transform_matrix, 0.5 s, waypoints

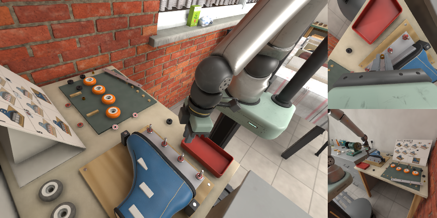R 457 -11 135, 0 0 -100, 64 77 0, 11. Base. Camera 761 102 526, -59 -43 -69, -69 71 14
matrix: -0.769 0.640 -0.004 0.457 0.640 0.769 -0.003 -0.011 0.001 -0.004 -1.000 0.135; gripper: 0.011
base: 0.000 0.000 0.000

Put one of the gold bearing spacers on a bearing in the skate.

matrix: -0.677 0.736 -0.002 0.485 0.736 0.677 0.003 0.079 0.004 0.000 -1.000 0.120; gripper: 0.000
